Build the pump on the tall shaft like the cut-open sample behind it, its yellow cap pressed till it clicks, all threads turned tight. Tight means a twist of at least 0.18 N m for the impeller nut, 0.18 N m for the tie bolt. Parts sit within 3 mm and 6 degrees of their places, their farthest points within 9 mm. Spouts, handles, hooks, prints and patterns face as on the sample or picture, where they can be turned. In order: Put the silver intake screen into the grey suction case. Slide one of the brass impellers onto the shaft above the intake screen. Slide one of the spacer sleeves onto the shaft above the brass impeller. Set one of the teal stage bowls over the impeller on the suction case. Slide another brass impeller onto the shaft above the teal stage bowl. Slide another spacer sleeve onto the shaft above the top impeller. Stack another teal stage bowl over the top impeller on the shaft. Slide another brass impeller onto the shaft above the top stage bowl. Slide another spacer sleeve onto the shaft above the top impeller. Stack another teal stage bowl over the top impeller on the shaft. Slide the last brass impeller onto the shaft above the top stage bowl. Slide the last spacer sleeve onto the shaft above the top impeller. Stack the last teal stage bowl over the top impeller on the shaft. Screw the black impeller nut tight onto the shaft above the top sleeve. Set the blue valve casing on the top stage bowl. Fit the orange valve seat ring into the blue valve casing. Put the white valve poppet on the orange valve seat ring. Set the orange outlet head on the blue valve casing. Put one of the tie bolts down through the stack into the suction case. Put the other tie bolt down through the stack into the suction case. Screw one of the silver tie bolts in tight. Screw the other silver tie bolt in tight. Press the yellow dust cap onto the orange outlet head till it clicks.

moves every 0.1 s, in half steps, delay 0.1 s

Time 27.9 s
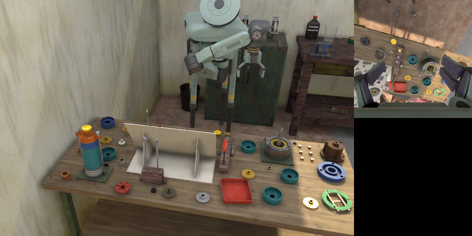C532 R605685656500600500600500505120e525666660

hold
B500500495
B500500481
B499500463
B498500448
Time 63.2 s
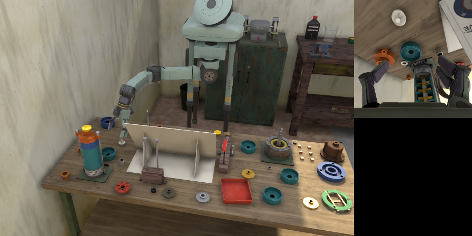C532 R414752611471590468574500433108e464708715

R454546462495500506500
R461540465
R468530473497500503500
R482518485
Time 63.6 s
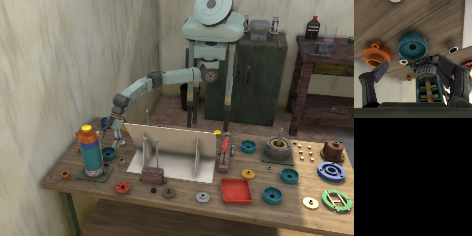C532 R404762603468588465574500433108e466713704

hold
hold
hold
R498520499
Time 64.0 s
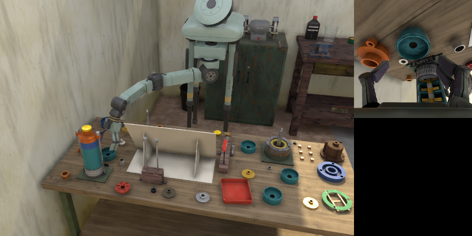C532 R402764601468588465574500433108e467714701

R498542499
R501558498
R502560501
R500544500
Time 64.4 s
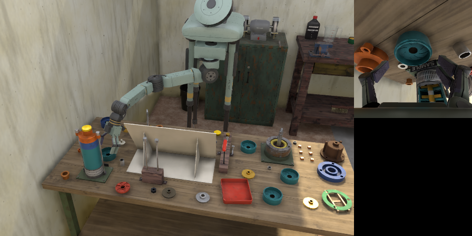C532 R402772601468588465574500433108e467718701

R500528500
R500514500
hold
hold
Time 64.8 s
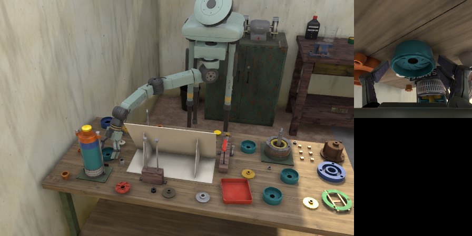C532 R402779601467588464574500433108e468721700

R500498500500500500479
hold
R500500500
hold
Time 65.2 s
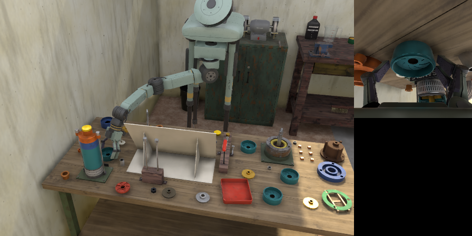C532 R402779601467588464574500433098e468721700

hold
hold
hold
R500500500500500500496
hold
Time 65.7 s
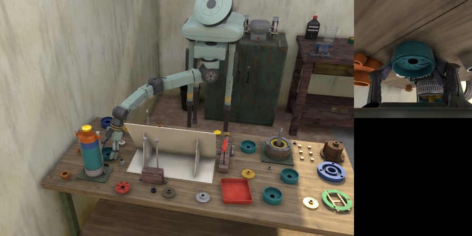C532 R402779601467588464574500433090e468721700

hold
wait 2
R505470504500504500500
R512440510500506500500e490474518
R526410522500510500500e488466539
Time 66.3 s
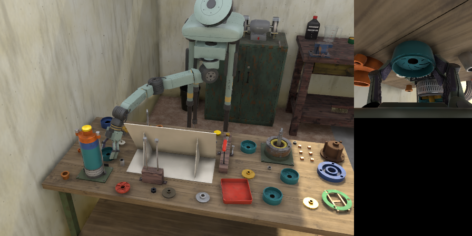C532 R402778601467588465573500432090e467720701

R543402533500512500500e485458550
R553400539500514500500
R558406543500514497500
R558412543500514497500
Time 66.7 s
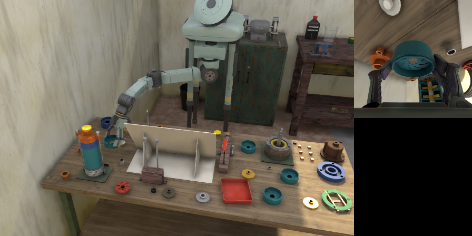C532 R410758608464588468567501426090e464712712

R559412544501516498500
R561414545501518498500
R565414547501518498500
R567418551501518498500
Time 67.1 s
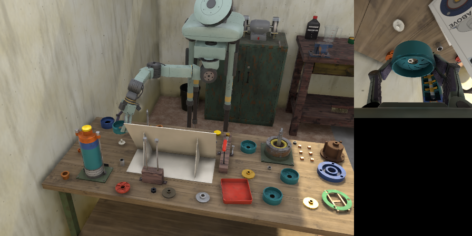C532 R423740618461588473558500418090e464701722

R569420552501516498500
R572432554501516498500
R579442558500516500500e509468539
R581464562499514502500
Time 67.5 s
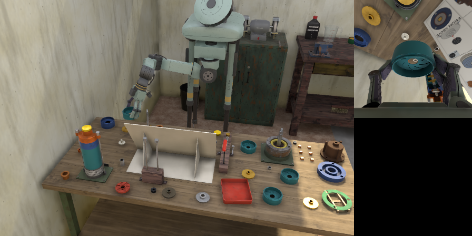C532 R438725629459589479547500412090e465691730

R575486560499512502500
R566506552500510500500
R554518542500508500500
R531514523500506500500
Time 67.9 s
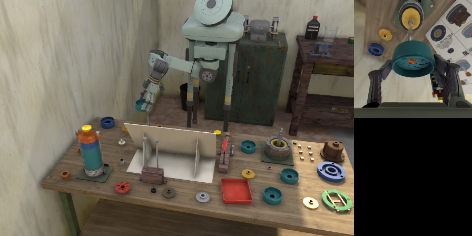C532 R453721642455588482539500408090e467689740

R511504509
hold
hold
R502514501500496500500
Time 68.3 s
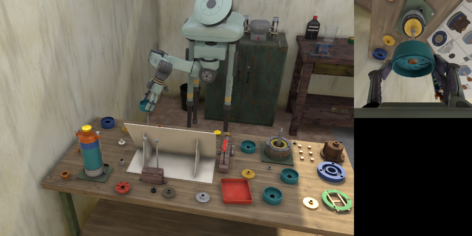C532 R457724645455588483536500407090e467689742

R502536501499494502500
R500560500
R500576500e492546506
R503586500e492552504
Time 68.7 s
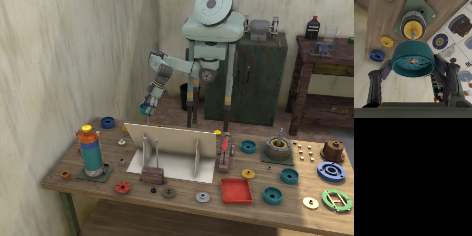C532 R457732645455587481538500408090e466693744

R503586500e495544503
R502582501
R502568501
R502552501
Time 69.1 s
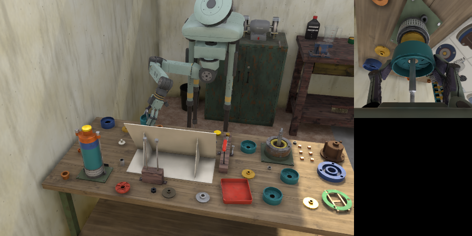C532 R457753645455587481538500408090e465705744

R502538501
R502526501
R502516501
R502506501
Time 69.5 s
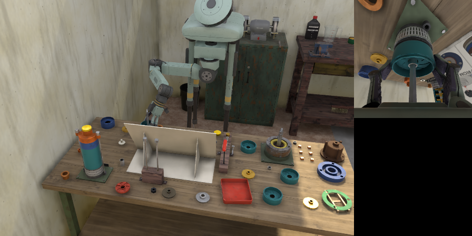C532 R457761645455587481539500408090e465708745

hold
hold
R500502500500500500512
hold
hold
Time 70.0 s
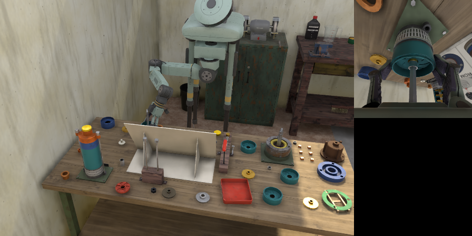C532 R457762645455587481539500408090e465708745

hold
hold
hold
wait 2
R500472500501502498500
